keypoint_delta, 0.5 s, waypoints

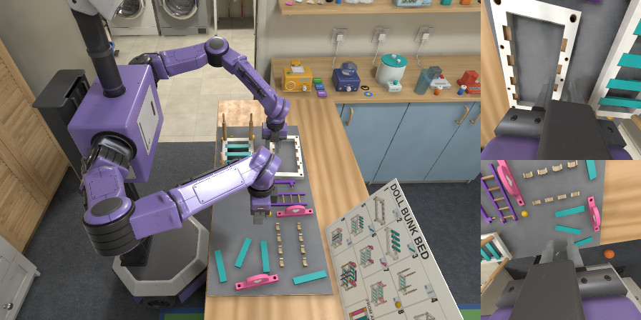R 42 735 482, 0 100 0, 1 0 -100, 25. L 121 869 887, -1 100 0, -100 -1 4, 32. Base. Camera 926, -1 72 69, 100 1 0

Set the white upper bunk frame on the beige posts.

R500501500501501499500500499 L500535501502500499502499499 B500500500
